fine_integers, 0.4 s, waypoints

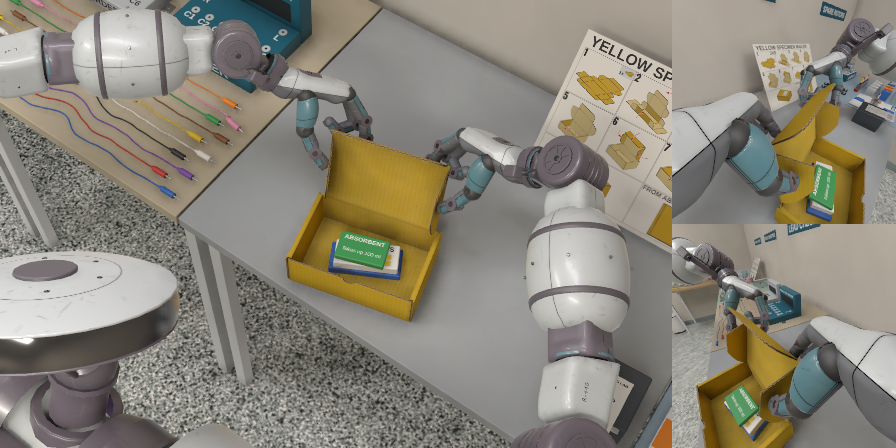R 781 -77 184, -46 41 -79, 61 79 6, 36, tips 21 19 153, 21 97 154, 8 54 93. L 746 95 185, -28 -56 -78, -87 50 -4, 36, tips 22 -19 153, 22 -96 155, 9 -54 93. Base. Camera -56 -478 1483, 44 32 -84, 59 -81 0
78074,-7684,18443,-7898,-23795,-3474,3561,2120,1939,15337,2146,9663,15425,817,5416,9290,74571,9546,18451,12555,-22023,4959,3564,2180,-1914,15278,2159,-9609,15462,852,-5428,9313,0,0,0

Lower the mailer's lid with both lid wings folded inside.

75483,-7621,18358,-6628,-24830,-5021,3253,2221,2246,15238,2143,9640,15423,816,5430,9358,71544,9294,18297,13085,-23389,6387,3068,2194,-2358,15256,2169,-9665,15437,797,-5440,9260,-12,-4,-1
